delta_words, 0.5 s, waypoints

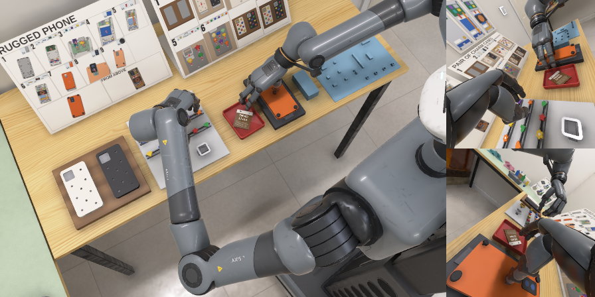R 79 1093 611, -13 99 -6, -86 -15 -49, 88, tips 16 -6 124, 28 99 125, 6 99 125, -13 40 66. L -126 1042 532, 12 98 14, -38 17 -91, 21, tips 17 -28 123, 25 -66 125, 6 -65 125, -14 -66 121. Base. Camera 1147, -3 93 38, 100 3 0

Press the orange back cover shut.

R right 1 down 14 away 1 tipaway 0 close 1t500501500i500500500m500501500r500500500 L left 1 down 1 away 1 tipaway 0 open 1t500500500i500500500m500500500r500500500 B500500500
